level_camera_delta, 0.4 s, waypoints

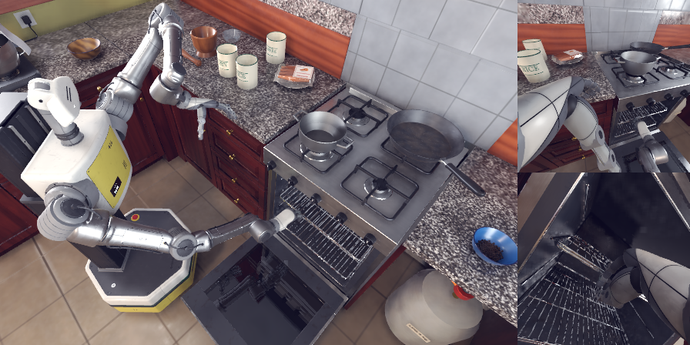R 173 1213 699, 48 81 32, 67 -58 46, 5, tips 17 40 134, 25 61 135, 6 61 135, -11 62 132. L -148 728 802, 40 82 -41, -71 0 -70, 104, tips 7 27 125, 24 -128 124, 6 -129 125, -11 -130 121. Camera 1732, 0 78 63, 100 0 0

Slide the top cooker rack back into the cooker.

R453502459500499500504t500500499i500500500m501503502 L500500500500499501500t500501500i500500500m501500500
